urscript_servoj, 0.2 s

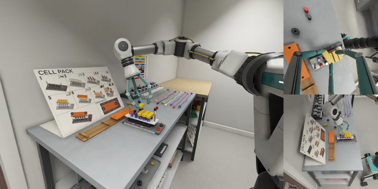R joints 120 39 -117 85 -57 101 96, 489 -183 107, -41 -4 -91, -52 83 20, 49, tips 0 -34 199, 21 12 198, -30 18 199. Torso joints 259. Base. Camera 278 393 325, 35 -90 -27, -93 -37 5
servoj([2.0942, 0.6822, -2.0389, 1.4791, -1.0012, 1.7543, 1.6704])
rq_move(183)
set_thumb([0.000, -0.034, 0.199])
set_index([0.021, 0.012, 0.198])
set_middle([-0.030, 0.018, 0.199])
set_torso([0.259])
set_base([0.000, 0.000, 0.0000])

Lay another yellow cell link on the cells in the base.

servoj([2.0810, 0.6705, -2.0521, 1.4612, -0.9461, 1.6864, 1.8275])
rq_move(205)
set_thumb([0.000, -0.027, 0.198])
set_middle([-0.023, 0.008, 0.197])
set_base([0.000, 0.000, 0.0003])
